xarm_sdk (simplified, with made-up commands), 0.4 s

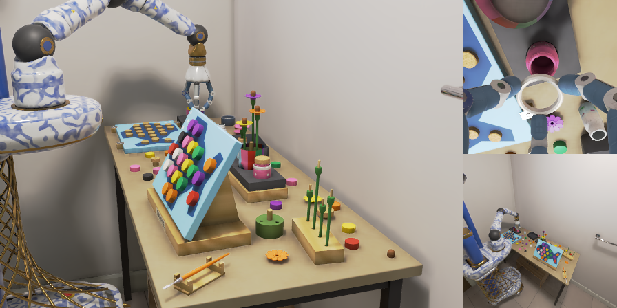R 584 247 108, -1 0 -100, 64 -77 -1, 42, tips 0 -29 147, 26 14 147, -25 14 146. Base. Camera 125 -1624 535, 28 91 -30, 95 -30 -1
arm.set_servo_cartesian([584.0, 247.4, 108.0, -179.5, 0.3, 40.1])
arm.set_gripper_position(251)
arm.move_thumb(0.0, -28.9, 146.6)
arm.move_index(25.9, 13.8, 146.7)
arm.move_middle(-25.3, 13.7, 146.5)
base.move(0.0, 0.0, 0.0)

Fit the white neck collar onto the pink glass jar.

arm.set_servo_cartesian([591.1, 259.8, 108.6, -179.3, -0.2, 40.6])
arm.set_gripper_position(163)
arm.move_thumb(0.0, -26.4, 145.9)
arm.move_index(22.4, 11.6, 145.7)
arm.move_middle(-21.6, 11.4, 145.4)
